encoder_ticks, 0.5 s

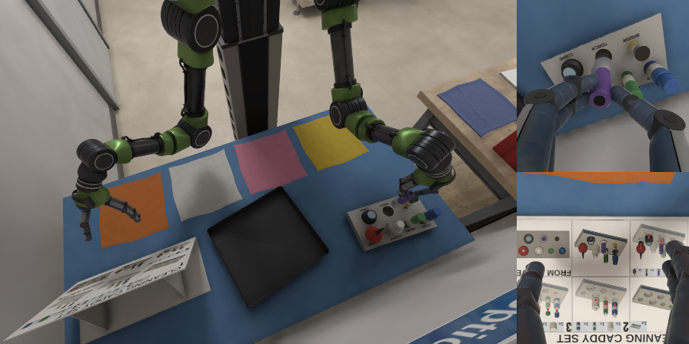R joints 64 12 117 9 -76 -145, 389 -656 987, 55 0 -83, -8 100 -5, 126, tips 0 -75 146, 12 74 147, -12 74 147. L joints -4 33 95 -35 -104 -133, 651 243 1012, 1 -2 -100, 52 86 -1, 14, tips 0 16 145, 12 -12 146, -12 -19 147. Torso joints 605. Base. Camera 765 -294 1738, -44 15 -88, 37 93 -3
2777,2182,3375,2148,1180,402,126,0,-75,146,12,74,147,-12,74,147,2006,2428,3127,1649,868,534,14,0,16,145,12,-12,146,-12,-19,147,605,0,0,2048

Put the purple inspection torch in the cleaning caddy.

2777,2182,3375,2148,1180,402,126,0,-75,146,12,74,147,-12,74,147,2007,2388,3084,1658,935,580,0,0,5,141,12,-10,145,-12,-4,142,605,0,0,2048
